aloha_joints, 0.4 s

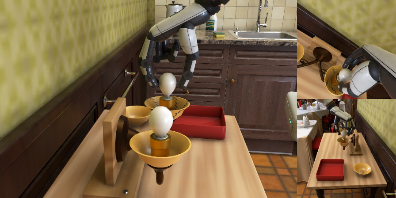R joints -48 10 103 -49 50 49, 520 408 207, 1 0 -100, 99 13 1, 48, tips 21 32 177, 33 101 178, 9 101 178, -14 57 94, -30 55 84. Torso joints 456. Camera 332 1119 413, 30 -90 -33, -95 -32 1
[-0.843, 0.167, 1.798, -0.851, 0.870, 0.856, 0.35, 0.021, 0.032, 0.177, 0.033, 0.101, 0.178, 0.009, 0.101, 0.178, -0.014, 0.057, 0.094, -0.030, 0.055, 0.084, 0.456]

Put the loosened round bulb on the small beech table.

[-0.842, 0.168, 1.800, -0.846, 0.863, 0.848, 0.25, 0.021, 0.037, 0.177, 0.033, 0.090, 0.179, 0.009, 0.095, 0.178, -0.014, 0.056, 0.093, -0.030, 0.055, 0.084, 0.456]
